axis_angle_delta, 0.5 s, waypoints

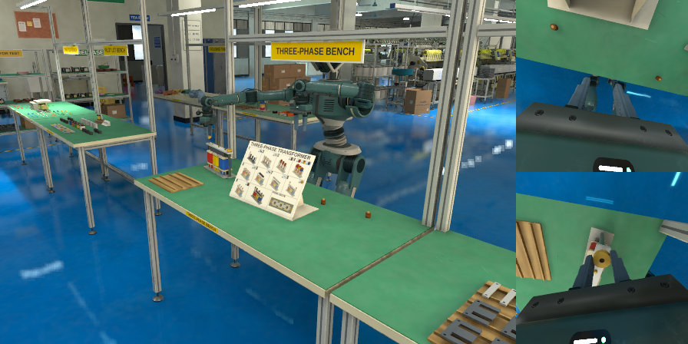R 538 -525 996, 0 1 -100, -93 -36 -1, 30. L 421 123 1124, 0 0 -100, 0 -100 0, 43. Base. Camera 1843 1436 1506, -63 -72 -30, -75 66 0

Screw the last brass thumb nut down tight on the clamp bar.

right position: 0.1 0.5 -1.2; rotation: 0.11 0.50 0.86 0.7; gripper: 0.0
left position: 0.0 0.0 0.0
base: 0.0 0.0 0.0
